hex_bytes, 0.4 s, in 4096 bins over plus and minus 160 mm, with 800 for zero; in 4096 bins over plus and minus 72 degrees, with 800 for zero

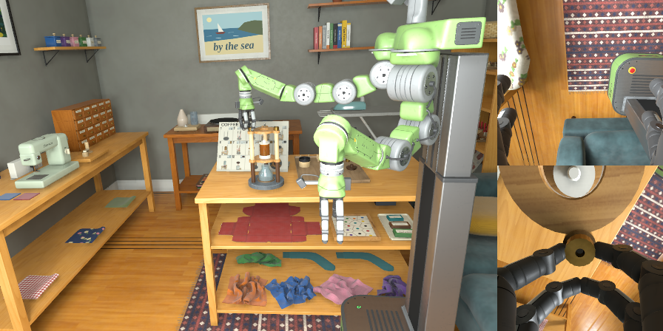R -26 374 1764, 0 100 -1, 36 -1 -93, 20, tips 18 -18 145, 18 18 145, -18 5 141, -18 -5 141. L 197 466 893, -1 100 0, 14 0 99, 126, tips 18 74 147, 18 -74 147, -18 -74 147, -18 74 147. Base. Camera 685, -2 31 95, 100 5 0

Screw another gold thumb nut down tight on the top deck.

8587507FE8097F4D96F58800800800800800800800800800800800800800800800800800800000800800800800800800800800800800800800800800800
